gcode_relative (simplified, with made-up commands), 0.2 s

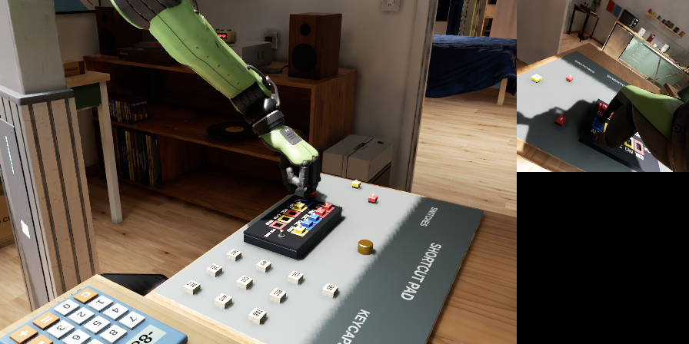R 209 -526 58, 6 0 -100, 19 -98 1, 11, tips 15 28 124, 16 63 124, 6 44 74, -10 40 66. Base. Camera -452 -1083 445, 65 66 -37, 72 -70 0

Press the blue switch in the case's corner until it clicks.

G91 G1 X0.5 Y-0.1 Z4.5 A-0.1 B-0.2 C-0.2 S12.9
M100 (index) -0.1 1.1 0.2
